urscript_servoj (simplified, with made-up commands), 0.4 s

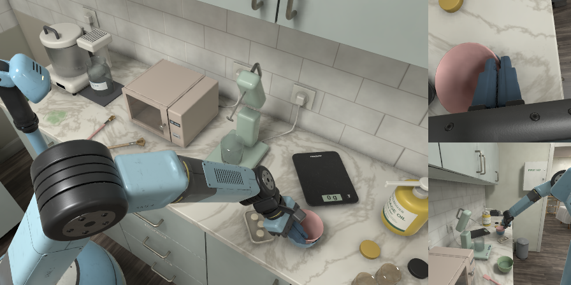R joints -47 28 27 109 104 -38 115, 511 620 83, 58 29 -76, 28 -95 -15, 6. Camera 665 149 927, -49 47 -73, 70 72 0
servoj([-0.8218, 0.4800, 0.4705, 1.9031, 1.8108, -0.6701, 2.0084])
rq_move(238)

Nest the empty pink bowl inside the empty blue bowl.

servoj([-0.8219, 0.4789, 0.4706, 1.9040, 1.8111, -0.6708, 2.0085])
rq_move(145)
